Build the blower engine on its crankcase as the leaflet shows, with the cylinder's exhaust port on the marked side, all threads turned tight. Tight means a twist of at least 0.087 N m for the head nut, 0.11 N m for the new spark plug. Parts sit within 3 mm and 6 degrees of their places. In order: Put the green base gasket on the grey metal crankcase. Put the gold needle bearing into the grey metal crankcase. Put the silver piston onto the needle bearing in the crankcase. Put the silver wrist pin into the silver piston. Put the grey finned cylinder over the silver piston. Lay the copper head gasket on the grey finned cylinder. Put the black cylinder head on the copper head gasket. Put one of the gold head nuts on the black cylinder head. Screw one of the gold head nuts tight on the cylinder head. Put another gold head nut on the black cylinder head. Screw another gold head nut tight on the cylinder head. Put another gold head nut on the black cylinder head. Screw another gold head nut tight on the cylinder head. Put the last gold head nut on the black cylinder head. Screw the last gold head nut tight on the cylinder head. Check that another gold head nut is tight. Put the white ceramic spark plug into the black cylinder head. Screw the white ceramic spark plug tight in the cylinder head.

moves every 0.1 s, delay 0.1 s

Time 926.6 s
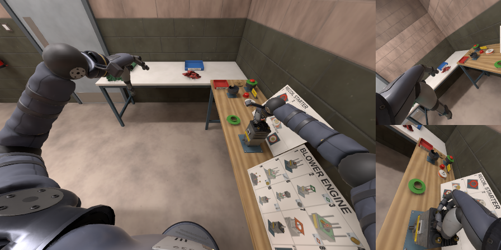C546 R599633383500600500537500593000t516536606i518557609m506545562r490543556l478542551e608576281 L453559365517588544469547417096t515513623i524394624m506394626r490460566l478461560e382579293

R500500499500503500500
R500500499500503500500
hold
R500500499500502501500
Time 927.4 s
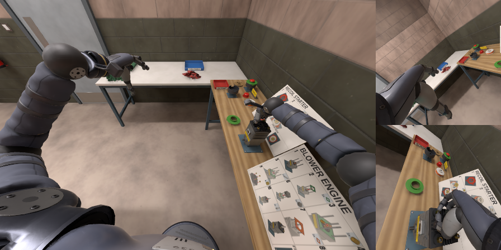C546 R599633383500600500544500590000t516536606i518557609m506545562r490543556l478542551e607576282 L453559365517588544469547417096t515513623i524394624m506394626r490460566l478461560e382579293

R499500499500501500500
hold
hold
Rt503510495i502489494
Rt500501500i500499500
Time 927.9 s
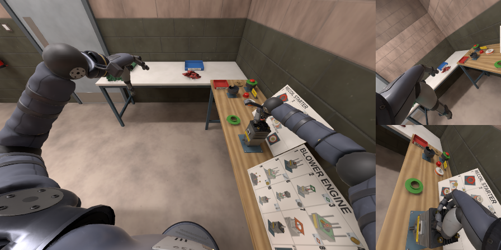C546 R599633383500600500545500589000t516536606i518557609m506545562r490543556l478542551e607576282 L453559365517588544469547417096t515513623i524394624m506394626r490460566l478461560e382579293

Rt500498500i500501500
Rt500497501i500503500
Rt500496500i499503499
Ri499504500m500500501
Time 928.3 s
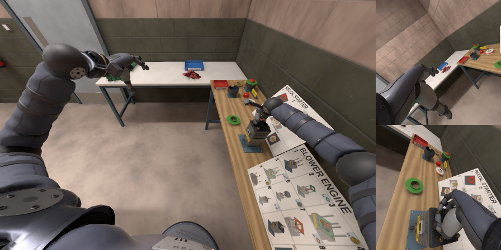C546 R599633383500600500545500589004t516534607i518559609m506545562r490543556l478542551e607576282 L453559365517588544469547417096t515513623i524394624m506394626r490460566l478461560e382579294

R500500500t501499500i500503500m500499505r500498504l501499504
Rt501500500i500502500m500498507r500499505
Ri500501499m500498507r500499505l501499504
Rm500500506r500499506l501499505
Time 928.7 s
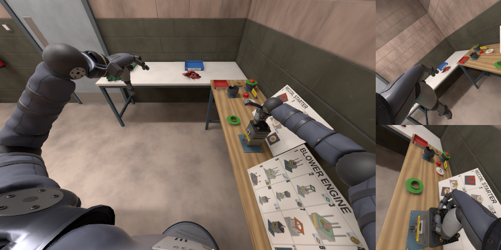C546 R599633383500600500545500589006t517532606i518562609m506544568r490542560l478541554e607576282 L453559365517588544469547417096t515513623i524394624m506394626r490460566l478461560e382579294

Rm500500505r500500502l500500502
Rm500500502r500500502l500500502
Rm500500502r500500502l500500502
R500496500r500499503l500500502
